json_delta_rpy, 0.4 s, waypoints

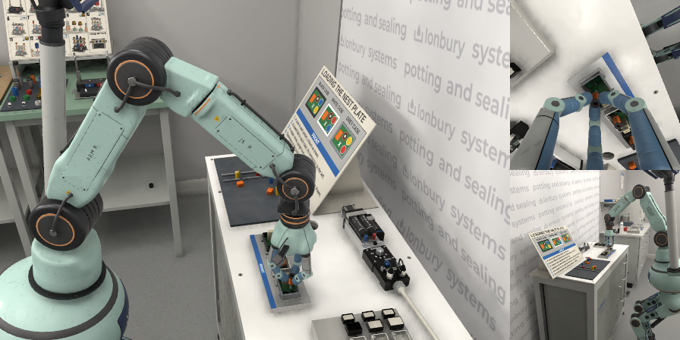R 422 -139 60, 0 -1 -100, -42 91 -1, 11, tips 0 -13 146, 12 7 146, -11 6 146. Base. Camera 185 -920 845, 17 83 -53, 98 -20 0

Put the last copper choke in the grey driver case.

{"arm": {"position": {"x": -0.9, "y": 0.3, "z": -6.8}, "rotation": {"roll": -0.6, "pitch": -0.2, "yaw": 0.0}, "grip": 0.00, "thumb": {"thumb_x": 0.0, "thumb_y": 3.8, "thumb_z": -1.8}, "index": {"index_x": -5.3, "index_y": -2.7, "index_z": -2.7}, "middle": {"middle_x": 5.2, "middle_y": -2.8, "middle_z": -2.5}}, "base": {"forward": -0.1, "left": 0.2, "turn_left": 0.0}}
